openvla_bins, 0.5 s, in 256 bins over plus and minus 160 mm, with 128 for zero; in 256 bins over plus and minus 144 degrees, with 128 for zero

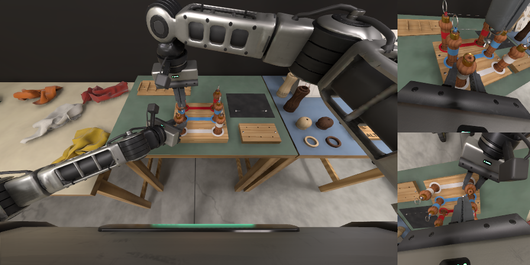R -56 -96 428, 4 57 82, -100 8 -1, 1. L -72 -38 516, 44 -35 82, 87 41 -29, 27. Base. Head 0 55. Camera 490, 0 -57 -82

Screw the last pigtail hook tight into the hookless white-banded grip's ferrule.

117 129 131 128 126 125 0 128 128 128 128 128 128 0 128 128 128 128 128
